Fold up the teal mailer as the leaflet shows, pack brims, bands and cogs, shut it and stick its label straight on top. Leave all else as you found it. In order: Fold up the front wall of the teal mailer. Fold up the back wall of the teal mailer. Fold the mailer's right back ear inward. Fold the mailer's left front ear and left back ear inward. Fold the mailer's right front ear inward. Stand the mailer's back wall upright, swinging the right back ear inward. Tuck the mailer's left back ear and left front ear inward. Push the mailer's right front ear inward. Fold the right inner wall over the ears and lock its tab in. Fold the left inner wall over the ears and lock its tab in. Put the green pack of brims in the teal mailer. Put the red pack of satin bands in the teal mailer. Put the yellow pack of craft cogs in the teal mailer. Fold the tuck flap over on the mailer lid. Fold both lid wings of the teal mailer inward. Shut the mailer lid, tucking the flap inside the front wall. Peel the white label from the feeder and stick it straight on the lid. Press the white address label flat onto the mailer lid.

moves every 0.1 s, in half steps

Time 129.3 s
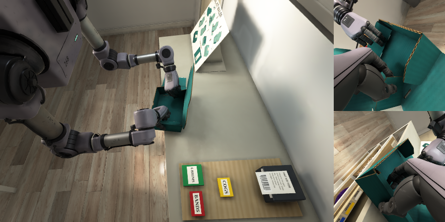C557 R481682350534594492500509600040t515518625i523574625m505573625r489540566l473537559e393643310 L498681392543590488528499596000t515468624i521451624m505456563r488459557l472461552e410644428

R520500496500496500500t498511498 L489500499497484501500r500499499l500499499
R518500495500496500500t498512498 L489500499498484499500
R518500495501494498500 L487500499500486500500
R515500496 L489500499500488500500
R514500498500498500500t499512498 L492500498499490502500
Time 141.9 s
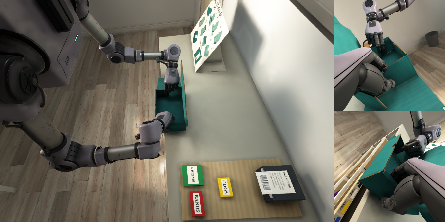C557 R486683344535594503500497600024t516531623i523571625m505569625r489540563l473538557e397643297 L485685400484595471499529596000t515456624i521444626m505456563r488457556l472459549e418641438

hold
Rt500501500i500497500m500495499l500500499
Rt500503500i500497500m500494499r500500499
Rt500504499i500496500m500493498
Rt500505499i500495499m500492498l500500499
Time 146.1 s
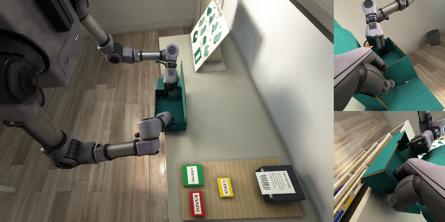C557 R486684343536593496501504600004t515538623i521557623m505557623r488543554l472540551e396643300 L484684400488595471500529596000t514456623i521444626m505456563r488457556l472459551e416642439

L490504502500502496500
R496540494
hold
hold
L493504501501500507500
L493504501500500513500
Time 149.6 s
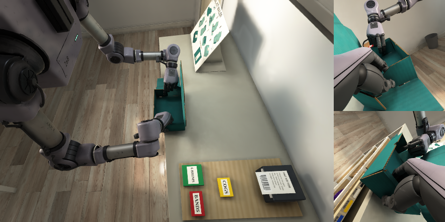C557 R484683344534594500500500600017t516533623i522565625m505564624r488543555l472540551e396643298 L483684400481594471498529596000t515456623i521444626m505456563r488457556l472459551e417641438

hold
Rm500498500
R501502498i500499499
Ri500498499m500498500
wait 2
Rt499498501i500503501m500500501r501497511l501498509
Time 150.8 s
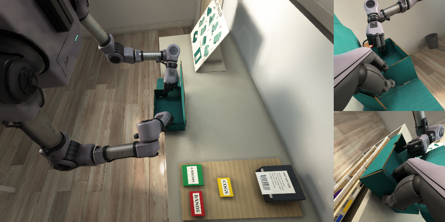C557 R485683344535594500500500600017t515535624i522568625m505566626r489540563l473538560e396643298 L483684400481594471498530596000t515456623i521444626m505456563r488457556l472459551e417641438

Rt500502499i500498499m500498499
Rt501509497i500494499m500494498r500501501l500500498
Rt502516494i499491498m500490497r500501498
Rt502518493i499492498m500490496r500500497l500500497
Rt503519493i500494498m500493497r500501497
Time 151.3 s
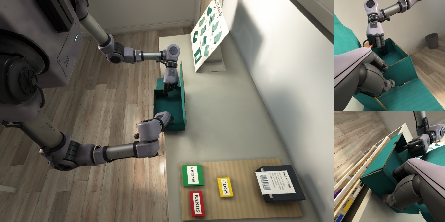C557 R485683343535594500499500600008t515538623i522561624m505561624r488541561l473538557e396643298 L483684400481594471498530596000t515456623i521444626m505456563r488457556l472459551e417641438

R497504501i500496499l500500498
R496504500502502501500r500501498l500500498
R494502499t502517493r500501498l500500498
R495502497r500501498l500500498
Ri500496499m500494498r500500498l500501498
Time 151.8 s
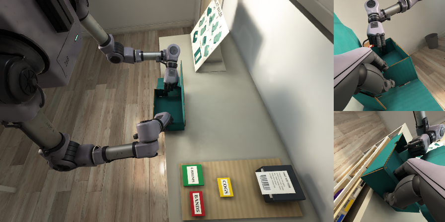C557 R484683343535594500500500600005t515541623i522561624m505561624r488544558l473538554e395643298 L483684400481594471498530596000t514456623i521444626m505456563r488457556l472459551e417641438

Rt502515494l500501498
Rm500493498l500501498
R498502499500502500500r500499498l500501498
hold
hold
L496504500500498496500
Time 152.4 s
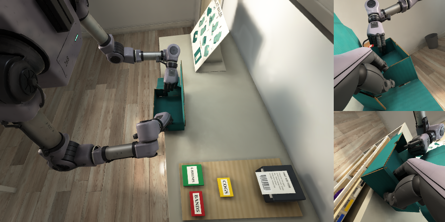C557 R484683343535594499501500600005t515541623i522561624m505561624r488543556l472539551e395643298 L483684400482594471498529596000t514456623i521444626m505456563r488457556l472459551e417641438

L494504499500494491500
L496504500502486492500
L496502500501478498500
L497502501500482504500
L497504501498490508500
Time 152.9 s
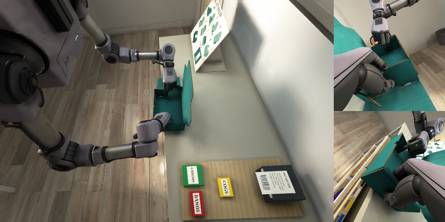C557 R484683343535594500501500600005t515541623i522561624m505561624r488543556l472539551e395643298 L483684400488594469486529595000t514455623i521445626m505456563r488457556l472460551e411642440

hold
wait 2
R500502500t501508497i500497499m500496498
R501504503t500499500i500499500m500499500
R500504504i500501500m500501500
R500504504
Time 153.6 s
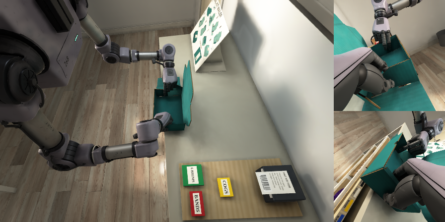C557 R484683343535594499501500600007t515539623i522561624m505561624r488543555l472539551e395643298 L483684400487594469485529594000t514455623i521445626m505456563r488457556l472460551e411642440

Rt500500499i500502500m500502500
hold
Rt500501500r500500501
R499502502i500499500m500499500
Ri500498500
Ri500497500
Rt501497501i500502501m500500501r500497511l501498508
R497502501501502503500i500499501m500497501 Lt505481491
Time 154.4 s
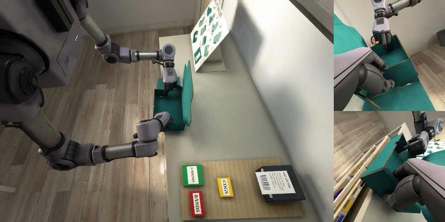C557 R484683344535594500501500600010t515537624i522561625m505562625r488542557l473539553e395643298 L483684400487594469485529594000t514455623i521445626m505456563r488457556l472460551e411642440

R495502497i500497501m500496501
R495506497499502502500t500498500m500495500
R496508498i500496500m500499499
R496514498496500500500t501509497i500495498m500494497r500500501
R496522498493500501500t502519494i499491496m500490495r500501499l500500498
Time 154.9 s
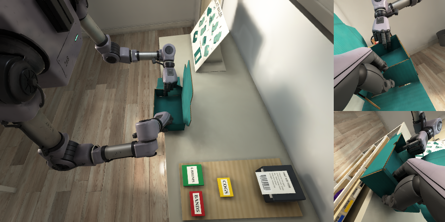C557 R484683344535594499502500600009t515536624i522559626m505560626r489540563l473537559e394643298 L483684400487594469485529594000t514455623i521445626m505456563r488457556l472460551e411642440

R496528500492500503500t503524490i499487494m500487493r500501497
R495530497492500503500m500488494r500501498l500500497
R495530497i499490496r500501498
Rr500501498l500500498
Rt503522491m500490496l500500498
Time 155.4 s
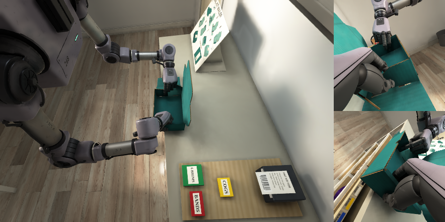C557 R484684344535594495502504600004t515538623i521556624m505557623r488543557l473537556e394643301 L483684400486594469485529594000t514455623i521445626m505456563r488457556l472460551e411642440

R494526495
R494526495497500503500t503526489i499489496m500489495r500499499l500501498 L497500501t504485494i499518492
R492526498486492502500t504530486i499487495m500487494l500501498 L497498501t501495498i499506498
R493524501478484501500t504530485l500501498 L497492501t500501500i500499500
R493524501483486503500i499486494m500487494l500501498 L497480501
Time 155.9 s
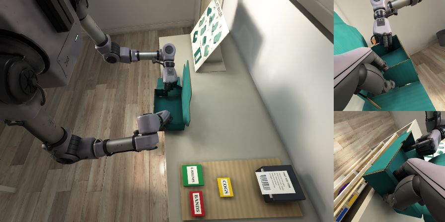C557 R484685344536593489495514599003t514538623i521556624m505555623r488543556l473539552e395644304 L483683400486594469485529594000t514458624i521443626m505456563r488457556l472459551e411642440

R494522499492494503500t505531485 L497468503i500499500
L501452507501498498500t500500499
L506440511503492497500t500502500i500498500
Rl500501499 L515442520508482493500t501509500i501494499m500501503r500501503l500501502
L523454531511472490500t501514501i501491500m500501507r500501505l501502505
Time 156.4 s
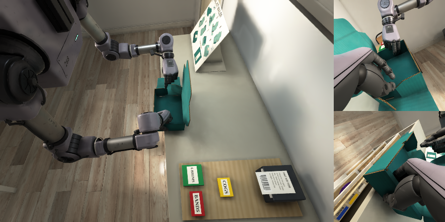C557 R484685344536592488495515599003t514537623i521556624m505555623r488543556l472540551e395644306 L486671404493596472478526594000t514463623i522439625m505456564r488458558l472460552e410641444

L525476536512466488500t501515501i501489500m500501508r500501505l501502506
L526492539513464486500i501493500m500500506r500501505l500502505
R495520497 L525500536513466486500t500506500i500497500m500500504r500501504l500501503
L525500536515466487500m500500503r500501504l500500502
L525500536515466487500
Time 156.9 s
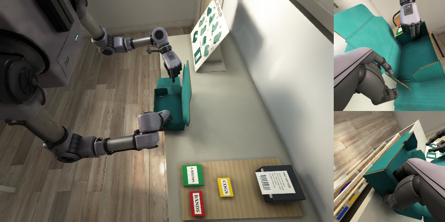C557 R484685344536592488495515599003t514537623i521556624m505555623r488543556l472540550e395644306 L493668413509598483455520587017t515476624i523430626m505457573r489459565l473462558e404638454

L524508535513468486500l500500501
L521534527509476489500
L511558514505486494500
L497556492502490496500
L479538473497488497500
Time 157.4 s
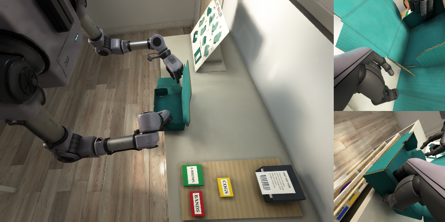C557 R484685344536592488495515599003t514537623i521556624m505555623r488543556l472540550e395644306 L497678417520598492440518577018t515476624i522430626m505457574r489459566l473462559e398639453

L464520455495484496500
L458508448494480495500
L469504442491474491500
L486504443490468489500
L501504445489466486500
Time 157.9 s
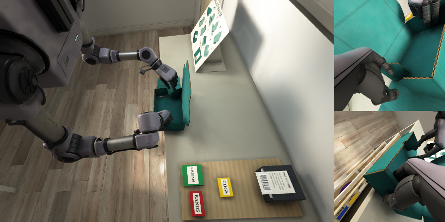C557 R484685345536592488495515599003t514537623i521556624m505555623r488543556l472540550e395644306 L492680403529595491426528560018t515476624i522431626m505457574r489459566l473462559e384641439

L509506451487464485500
L516508457490464484500
L519508463493468486500
L514504475495478491500
L503498493
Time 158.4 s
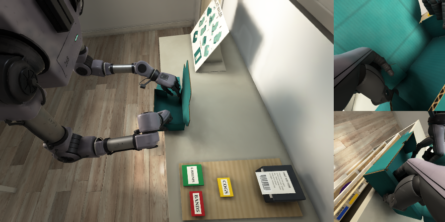C557 R484685344536592488495515599003t514537623i521556624m505555623r488543556l472540550e395644306 L496681394541591493417541538018t515476624i522431626m505457574r489459566l473462559e378642418

L495478502
L489456504
L482442510
L475440521
L467452544
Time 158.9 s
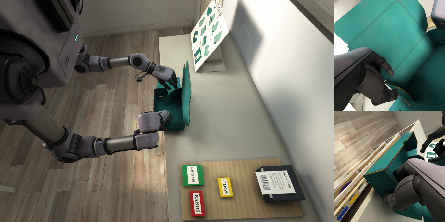C557 R484685344536592488495515599003t514537623i521556624m505555623r488543556l472540550e395644306 L492669397541591493417541538018t515476624i522431626m505457574r489459566l473462559e375641422

L460468563
L455478574
L455480570
L471486544
L489496515
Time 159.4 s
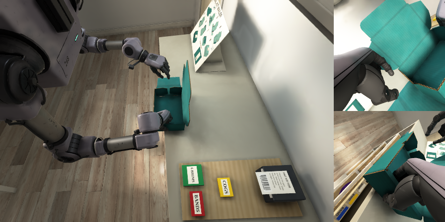C557 R484685345536592488495515599003t514537623i521556624m505555623r488543556l472540550e395644305 L484663412541591492417541538018t515476624i522431626m505457574r489459566l473462559e369632452

hold
L497502501
hold
hold
Lt500504501i500495501m500500504
Lt500514502i501484502m500498521
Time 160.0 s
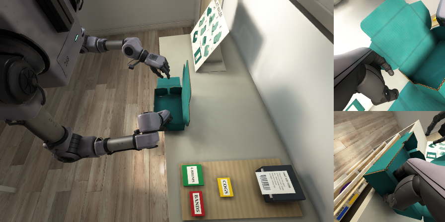C557 R484685345536592488495515599003t514537623i521556624m505555623r488543556l472540550e395644306 L484664412541591493417541538019t515477624i523429626m505457575r489459566l473462559e369632453

Lt500526501i503472500m500477542
Lt501528499i503472498m500445544
Lt501522497i502483498m500447528
Li501491497m500464508
Li500497499m500483500
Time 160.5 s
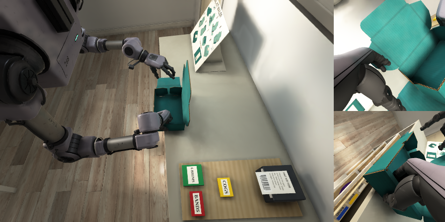C557 R484685345536592488495515599003t514537623i521556624m505555623r488543556l472540550e395644306 L484664412541591493417541538096t515511624i526397625m505402626r489459566l473462559e369632453

hold
L495502502500502500500t500499500i500501500m500502499
L487508514495506496500t500495501i499505500m500508499
L478514525491510491500t500492502i499509501m500511500
L471516535490512489500t499491501i499509500m500511500
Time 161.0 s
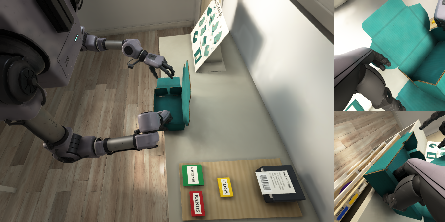C557 R484685345536592488495515599003t514537623i521556624m505555623r488543556l472540550e395644306 L482665414543589488420544540090t515507624i525402625m505403625r489459566l473462559e366629456

L471518539490512489500t500490500i499510500m500511500
L472520542490512489500t500490500i499510500m500505500
L472522542488512488500t500491500i500504500m500504500
L469524543489512486500t500496500i500503500
L462530549485516484500t500501500i500500499m500501500
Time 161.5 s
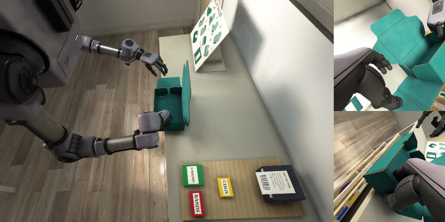C557 R484685345536592488495515599003t514537623i521556624m505555623r488543556l472540550e395644306 L475669424550583474430556543065t515493625i524413626m505413625r489459566l473462559e358626455

L453540555482520481500t500495500i500504500m500503500r500500499l500500499
L446554550481520478500t499500500i500501500m500501500r500501500l500500501
L440570540480520477500t500499500i500501500m500501500l500500501
L437580531479522479500i500499500m500499500
L439580527481522480500t500499500
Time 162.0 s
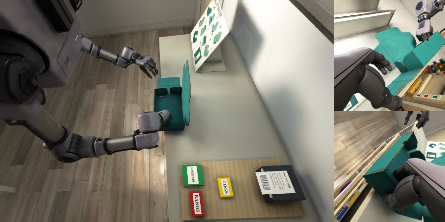C557 R484685345536592488495515599003t514537623i521556624m505555623r488543556l472540550e395644306 L461684434557566451450575543063t515493625i524415625m505415625r489460566l473462560e360627454

L449582520483520484500
L463586514484518486500
L495584496491512491500
L524578480
L548552478
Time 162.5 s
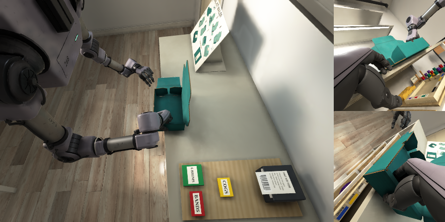C557 R484685345536592488495515599003t514537623i521556624m505555623r488543556l472540550e395644306 L456704436558554439464584540062t515492625i524415625m505414625r489460566l473462560e383639448

L555518490
L535484501
L513462501500500500500
L497452501498500499500
L497448501
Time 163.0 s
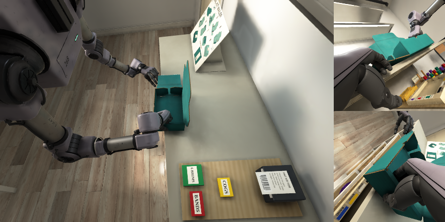C557 R484685344536592488495515599003t514537623i521556624m505555623r488543556l472540550e395644306 L464700434557554438464584540062t515492625i524415625m505415625r489460566l473462560e385639448

L498446495500502500500
L500442487501504503500
L500440480501504503500
L501440478503504503500
L512444475506506505500
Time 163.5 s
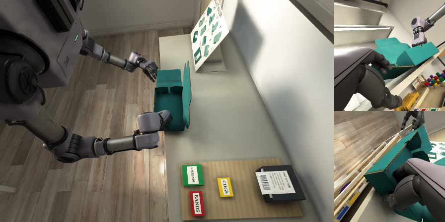C557 R484685344536592488495515599003t515536624i521556623m505554622r488543556l472540550e395644305 L465685431554556437463583542062t515492625i524415625m505415625r489460566l473462560e372634452

L524446467510508507500
L532452464512510508500m500498501
L534458465512510508500
L536462466512510508500
L536466466509510509500i500497500
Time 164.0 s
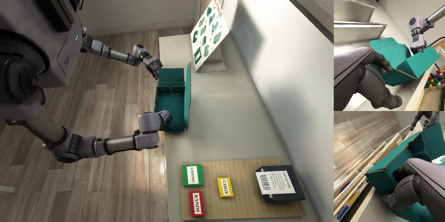C557 R484685344536592488495515599003t515536624i521555623m505553622r488543556l472540550e395644305 L472674422545565439462576553062t515492625i524417625m505413626r489460566l473462560e372633455

L522480477506506505500m500501499
L509492491i500496500
hold
Li500496500
hold
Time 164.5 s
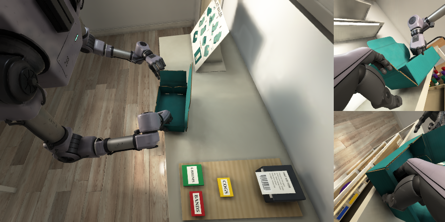C557 R484685344536592488495515599003t516536624i521556623m505553622r488543556l472540550e395644306 L476671419542568440462573556062t515492625i524415625m505415625r489460566l473462560e374634455

hold
L496502500
L494502499
hold
hold
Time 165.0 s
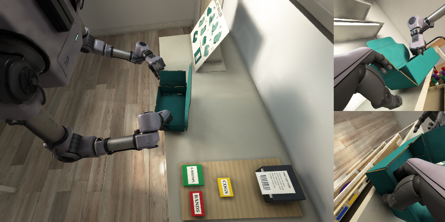C557 R484685345536592488495515599003t515536624i521556623m505553622r488543556l472540550e395644306 L475671419542568440462573556063t515492625i524414625m505415625r489460566l473462560e374633455

Li500499500
hold
R493518497497498503500
R493516497496496505500
R493514497494492504500 Li500499500
R493514497490490502500
R492514498488488503500 Li500499500
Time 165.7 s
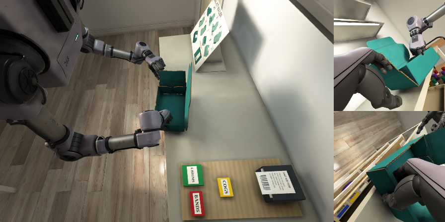C557 R484685345536592486490519598004t516536624i521556624m505553623r488543556l472540550e397644307 L475671419542568440462573556063t515492625i524414625m505415625r489460566l473462560e374634455

R494514499488486503500 Li500499500
R494516499488486503500 Li500499500
R495518497490490502500
R493520497493494501500 Li500499500
hold
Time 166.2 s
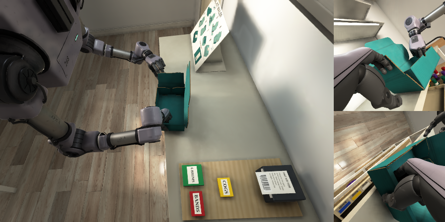C557 R484685345538591483483525595004t516536624i521556624m505553622r488543556l472540550e398644311 L475671419542568440462573556062t515492625i524415626m505415625r489460566l473462560e374633455

hold
R494520495498498504500 L512500499i500501500m500501501
L526498496501502503500t500496500i500504500m500505500
L526484481505512503500t500493500i499507500m500508500
L516470465510522502500t500490500i499509500m500510500
